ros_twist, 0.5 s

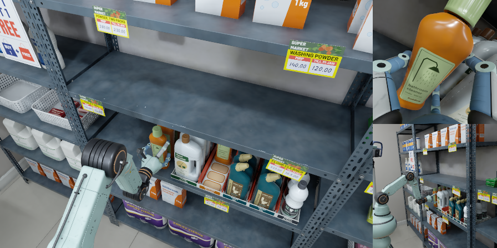R 671 66 135, 100 3 0, 3 -100 -3, 92, tips 0 -56 146, 43 29 146, -45 30 146. Base. Camera -39 -377 1071, 66 30 -69, 41 -91 0

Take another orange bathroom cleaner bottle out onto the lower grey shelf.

twist: {linear: {x: 0.000, y: 0.001, z: -0.001}, angular: {x: 0.00, y: 0.00, z: 0.00}}
gripper: {position: 0.128}
thumb: {thumb_x: 0.000, thumb_y: -0.058, thumb_z: 0.007}
index: {index_x: 0.026, index_y: 0.029, index_z: 0.006}
middle: {middle_x: -0.029, middle_y: 0.025, middle_z: 0.006}
cmd_vel: {linear: {x: 0.000, y: 0.000}, angular: {z: 0.000}}
